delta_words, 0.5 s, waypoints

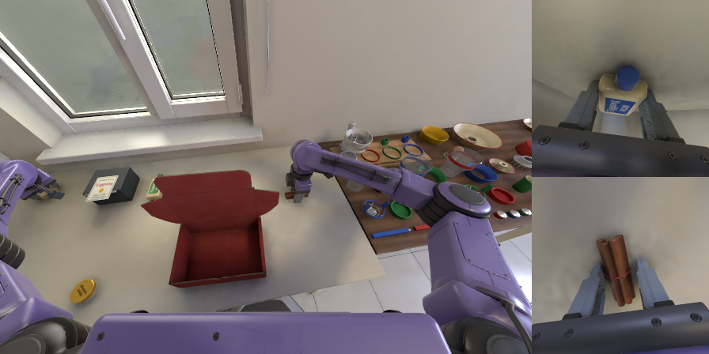R 114 564 364, 0 100 0, 12 0 -99, 42. L -836 557 378, -53 80 28, -47 0 -88, 52. Base. Head 0 52. Camera 576, 0 78 62, 100 0 0

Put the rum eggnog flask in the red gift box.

R down 1 away 1 tipaway 0 close 14 L right 0 close 6 B500500500 E500500
